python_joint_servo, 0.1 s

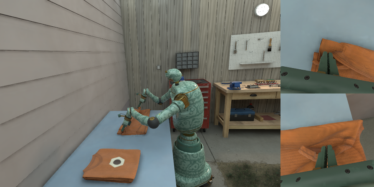R joints 52 32 -27 120 90 -141 93, 554 -231 106, 49 0 -87, 1 -100 1, 4. L joints 77 39 -68 91 77 -93 76, 652 227 38, 46 1 -89, 0 -100 -1, 3. Torso joints 229. Base. Camera 269 1466 723, 14 -96 -25, -99 -13 -7
right.servo_j([0.903, 0.556, -0.470, 2.091, 1.567, -2.469, 1.630])
right.gripper.move(0.004)
left.servo_j([1.350, 0.678, -1.180, 1.587, 1.341, -1.615, 1.329])
left.gripper.move(0.003)
torso.move(0.229)
base.move(0.000, 0.000, 0.000)

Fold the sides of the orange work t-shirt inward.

right.servo_j([0.991, 0.527, -0.475, 1.999, 1.590, -2.479, 1.603])
right.gripper.move(0.006)
left.servo_j([1.350, 0.681, -1.180, 1.598, 1.337, -1.618, 1.337])
left.gripper.move(0.000)
